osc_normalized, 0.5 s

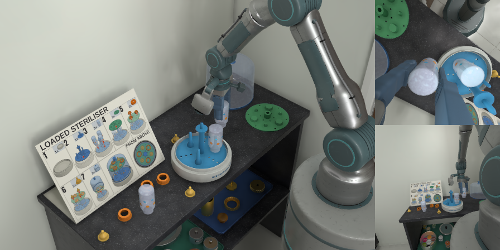R 527 -94 962, 0 -1 -100, -18 98 -1, 47. Base. Camera -221 1066 2101, 46 -60 -65, -80 -60 -1

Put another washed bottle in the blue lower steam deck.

[0.274, 0.504, 0.344, -0.002, -0.004, -0.328, 0.03, 0.000, 0.000, 0.000]
